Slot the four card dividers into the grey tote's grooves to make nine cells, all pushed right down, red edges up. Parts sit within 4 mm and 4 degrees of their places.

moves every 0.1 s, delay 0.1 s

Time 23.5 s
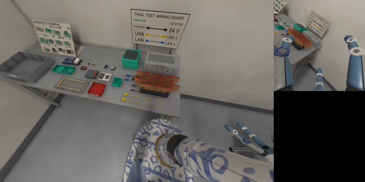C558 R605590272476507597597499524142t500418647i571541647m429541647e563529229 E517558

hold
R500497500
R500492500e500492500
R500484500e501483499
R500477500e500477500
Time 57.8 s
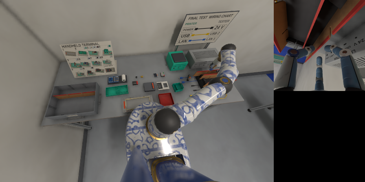C563 R674662391542590515487490599031t500478647i521512646m479512646e607603312 E493563

R500507500t500505500i496498500m503498500
Rt500505500i496498500m504498500
Rt500505500i496498500m504498500
Rt500505500i496497500m504498500
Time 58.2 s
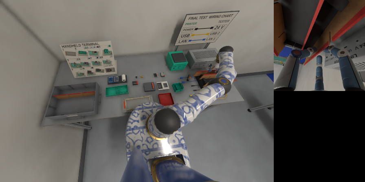C563 R674666391542590515487490599020t500485647i516509646m483510646e607605312 E493563

R500500500t500505500i496497500m504498500
Rt500501500i496497500m504498500
Rt500499499i496498500m504498500
Ri496498500m504498500
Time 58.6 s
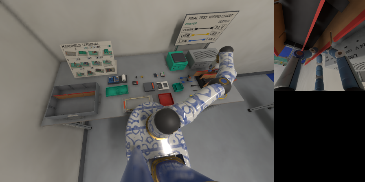C563 R674666391542590515487490599011t500488647i511506647m488507646e607605312 E493563

Ri495498500m504497500
Ri495497500m504497500
Ri495497500m504497500
Rm504497500
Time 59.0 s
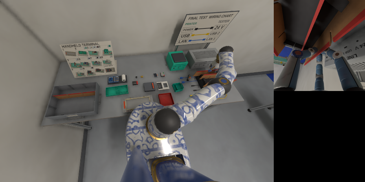C563 R674666391542590515487490599006t500486646i507504647m491505647e607605312 E493563

Rt500504498i494496496m506497496
Rt500514493i482490486m518490487
R500499500t500522487i472485475m527485476
R500496500t500524485i470483472m530484473
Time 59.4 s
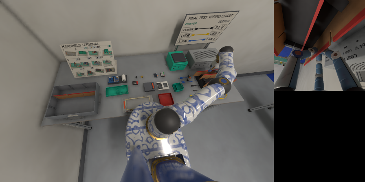C563 R674666391542590515487490599001t500487646i505502646m493503646e607605312 E493563

R500492500
R500485500
R500477500
R500470500e498489500
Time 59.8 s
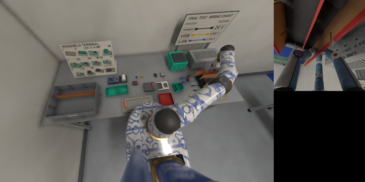C563 R674661391542590515487490599000t500489645i504502646m494502645e606601312 E493563

R499466500
R500470499
R500475500
R500483500
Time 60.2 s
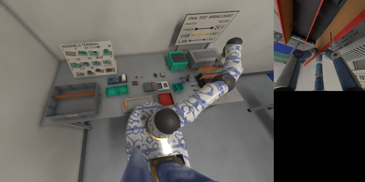C563 R674649391542590515487490599000t500489645i504502646m494502645e606597312 E493563

R499489500
R500494500
R500498500
hold
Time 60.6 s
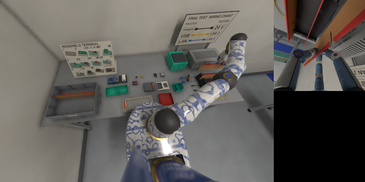C563 R674644391542590515487490599000t500489645i504502646m494502645e605595313 E493563

hold
R489497498500497500500
R475494495500492500500
R462490491500488500500e519489457
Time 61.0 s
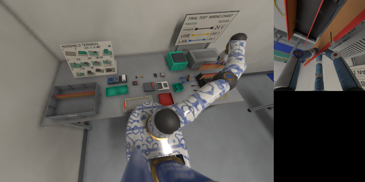C563 R671643391542590516484490598000t500489645i504502646m494502645e608592306 E493563

R453489489500485501500
R444488488500482501500
R438487486500480501500e508485459
R434487485499479502500e505488464
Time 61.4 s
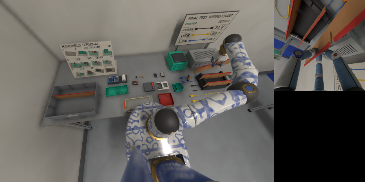C563 R650639386538589525462490592000t500489645i504502646m494502645e613586288 E493563

R434488486499479502500e503491470
R435489486499479502500e502493474
R435489486499479502500e500492479
R434489486499479502500e499492483
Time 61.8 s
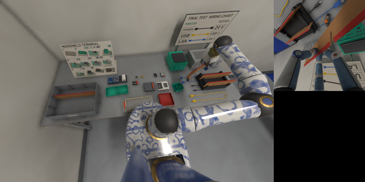C563 R623634380528589535437490577000t500489645i504502646m494502645e614582276 E493563

R434490486499478501500e499495487
R435491486499478501500e500498491
R435492486499479502500e499497496
R434492487499479502500e499497501
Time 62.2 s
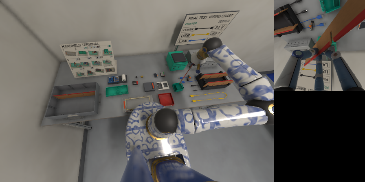C563 R595630374517590541417491554000t500489645i504502646m494502645e613580272 E493563

R433493487499478501500e499497505
R434494486499478501500e499498510
R434494486499478501500e498498515
R434495486499479501500e497497520
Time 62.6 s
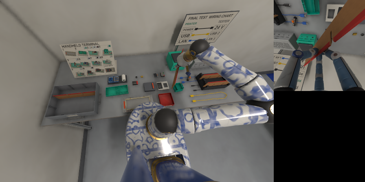C563 R570627369505590543405491530000t500489645i504502646m494502645e613578274 E493563

R433496486499479501500e495496526
R433497486499478502500
R433498486499478502500
R433499486499478501500
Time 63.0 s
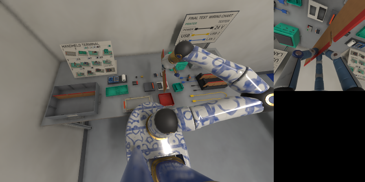C563 R543626363492590542400491501000t500489645i504502646m494502645e610576284 E493563

R433499486499478501500e483493543
R433500486499478501500e479495546
R434501486500478501500e473494547
R433503485500478501500e468493547
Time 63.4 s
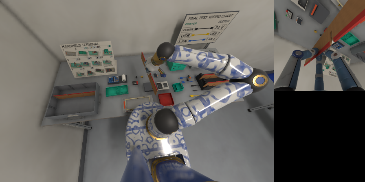C563 R515626356480591537405491471000t500489645i504502646m494502645e603572302 E493563

R433504485499479501500e462493547
R433505484499479501500e457494545
R433505484499479501500e453496543
R434505483500479501500e449498540
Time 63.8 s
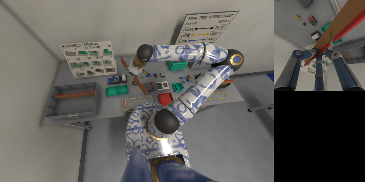C563 R487628350470591528418491444000t500489645i504502646m494502645e587568321 E493563

R434507483500480501500e446500536
R434508483500480501500e443503532
R434509482500480501500e441507529
R435510481500481501500e439510525
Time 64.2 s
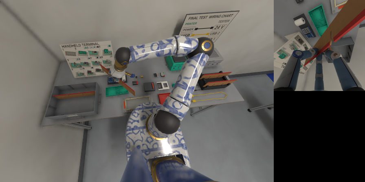C563 R456631341463592517440490420000t500489645i504502646m494502645e557568340 E493563

R435511481500481501500e438512520
R435512480500482501500e437515515
R436513480500482501500e437518510
R436514479500483501500e437520505
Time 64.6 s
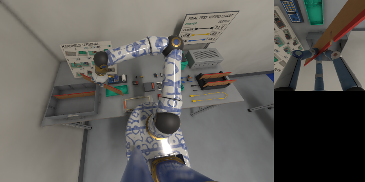C563 R429636333461592506464490407000t500489645i504502646m494502645e531574347 E493563

R436516479500483501500e437522500
R437517478500483501500m529484475e438524495
R438518478500484501500e438524489
R439518478500485501500e441525484
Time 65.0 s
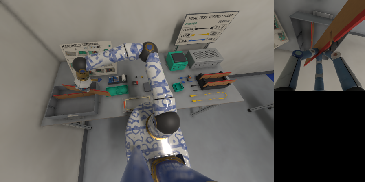C563 R403643324461592495487489401000t500489645i504502646m494502645e504584345 E493563

R442519478501486501500e444525479
R450518480501488501500e451523477
R458515483500490501500
R468511487500492501500
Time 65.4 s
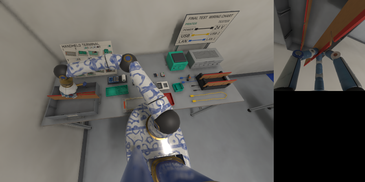C563 R383650316463592488505489401000t500489645i504502646m494502645e487592338 E493563

R476509490501495501500
R487505495501498501500
R495501498
hold
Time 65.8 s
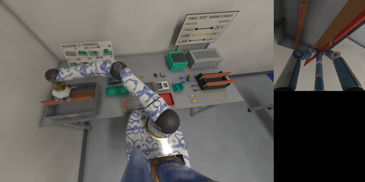C563 R373654312464592485513489401000t500489645i504502646m494502645e477596331 E493563

R500499500500500501500
hold
hold
R500503500501500500500
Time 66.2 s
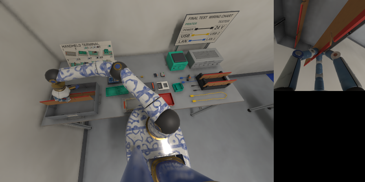C563 R372654311463592485513490401000t500489645i504502646m494502645e477596331 E493563

R499507499502499501500
R499509499
R500509499501500500500
R500508499
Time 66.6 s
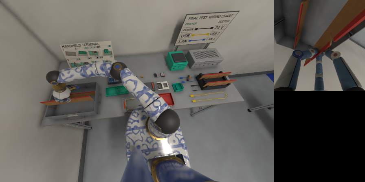C563 R372657311462592487514492401000t500489645i504502646m494502645e477597331 E493563

R499506499
R498504500500500501500
R499503500500500502500
R501503500500500503500
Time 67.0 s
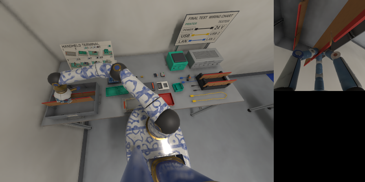C563 R372659311462592487514492401000t500489645i504502646m494502645e476598330 E493563

R502504501499500503500
R502504500e505506505
R502503500e503505503
R501504500e501503501
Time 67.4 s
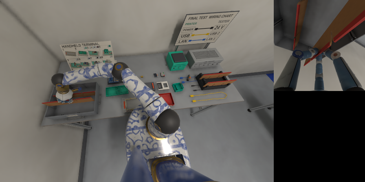C563 R372661311459590486514491401000t500489645i504502646m494502645e479600333 E493563

R500506500e500503500
R500505500e500502500
Re500500500
hold
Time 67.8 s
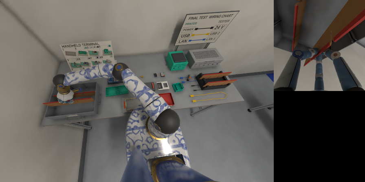C563 R372663311459590486514491401000t500489645i504502646m494502645e479600333 E493563

hold
hold
R500505500
R500512500
R500519500
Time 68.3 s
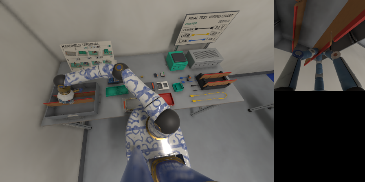C563 R372665311459590486514491401000t500489645i504502646m494502645e478601333 E493563

R500522500e498513500
R500522500e499514500
R501520500
R501516500
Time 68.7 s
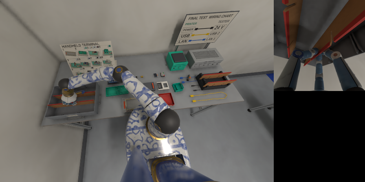C563 R372673311459590486515491401000t500489645i504502646m494502645e478605333 E493563

R500511500
R500507500
hold
R500502501
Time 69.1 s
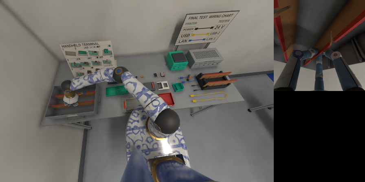C563 R372677311459590486515491401000t500489645i504502646m494502645e478607333 E493563

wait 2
R500501500t500512494i484491488m516491489
R500500500t500500501i499500500m501500500
R500499500t500499500i501500500m499500500
R500497500t500499500i501500500m499500500
R500495500t500499499i501500499m499500499
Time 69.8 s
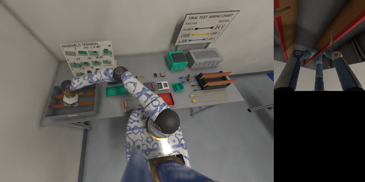C563 R372677311459590486514491401003t500487646i506503647m492504646e478607333 E493563

R501490500t500498499i502501499m498500499
R502481501t500490500i511506500m491505500e502492502
R506473502500501500500t500483500i518510500m485509500e506486505
R520469507500504500500t500483501i518511500m484510501e521480515
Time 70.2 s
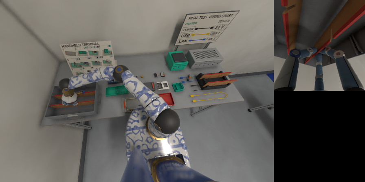C563 R373670312459590486514492401022t500477646i515508646m485508646e479604334 E493563

R536470514501507500500t500491501e534476523
R549474519501510500500t500499501i506503501
R556478522500511500500
R560482522499511499500e558476522
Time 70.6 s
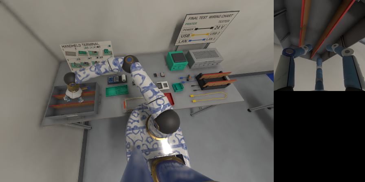C563 R389660318457590493503493400045t500469647i526515646m474514647e492595341 E493563

R561485523500511499500e558479517
R561487523500512499500e559481512
R561488523500512499500e560481507
R562489524500512499500e561483502
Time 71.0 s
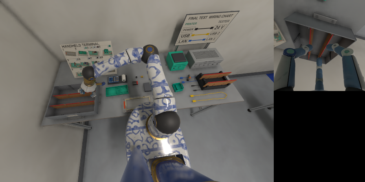C563 R417653329456590501483493402045t500470647i527515647m474515647e523583349 E493563

R562490524500512499500e562484497
R562491523499512499500e562486492
R562491522499512499500e561487487
R563492521500513498500e561490483
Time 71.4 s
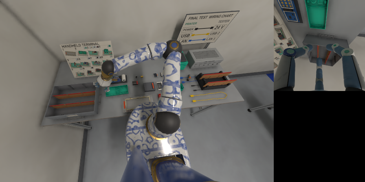C563 R443648339457590509466493406045t500470647i527515647m474515647e549577346 E493563

R564493521500514498500e560492478
R563493520500515499500e559494473
R563494518500516499500e557494468
R564494517500517499500e556494462
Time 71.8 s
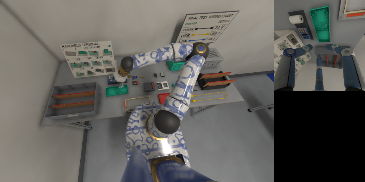C563 R470646347461590518447494415045t500470647i527515647m474515647e575574335 E493563

R565495516500517499500e552497458
R565495515500518499500e548499454
R565496514500519499500e543499451
R566496512500519499500e538501449
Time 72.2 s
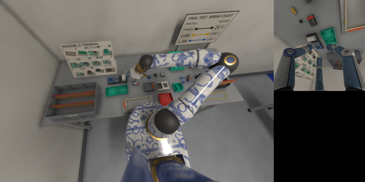C563 R497643354467590528427494432045t500470647i527515647m474515647e595574316 E493563

R566497511500520499500e533502448
R566498510500521499500e528502447
R566498509500522499500e522502448
R567498507500523499500e517501449
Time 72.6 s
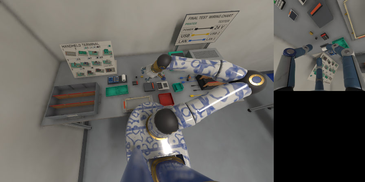C563 R521643358475590536412495452045t500470647i527515647m474515647e606575299 E493563

R566499506500523499500e512501453
R566500505500524499500e508501456
R566500504500525498500e504499461
R567501503500526498500e502498465
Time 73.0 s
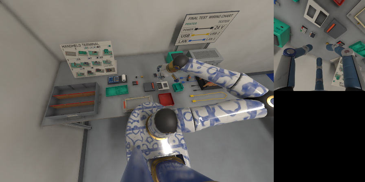C563 R552642361491590542401496489045t500470647i527515647m474515647e612576274 E493563

R566501503500526499500e500498470
R567502502500526499500e499498475
R566502501500525499500e498498480
R566503501500525498500e498498487
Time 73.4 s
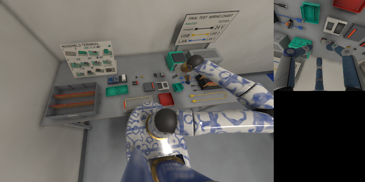C563 R580643362507591542403496525045t500470647i527515647m474515647e612576263 E493563

R567503501500525498500e499500491
R566504501500525499500e500501496
R567505501500525499500e501502500
R566505501500524498500e501502505
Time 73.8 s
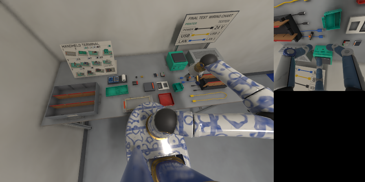C563 R608645363521591536418497557045t500470647i527515647m474515647e612577261 E493563

R566506500500524498500e502503508
R566506500500524499500e503505512
R566507500500523499500e504508516
R565508500499523499500e504510519
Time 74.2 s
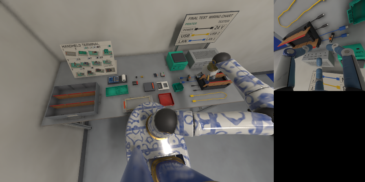C563 R636648363532591526441498581045t500470647i527515647m474515647e613580265 E493563

R565508500499523498500e504511523
R565508499500522498500e504513526
R562509499500520499500e503516528
R555509498500518499500e502516528
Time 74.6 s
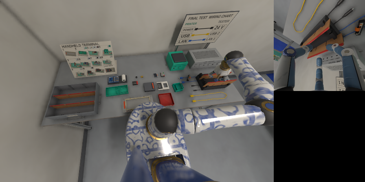C563 R663651362539591514469499595045t500470647i527515647m474515647e615585276 E493563

R545508499500515498500e501515527
R535506499500512498500
R525505499500508498500
R514503500500505499500
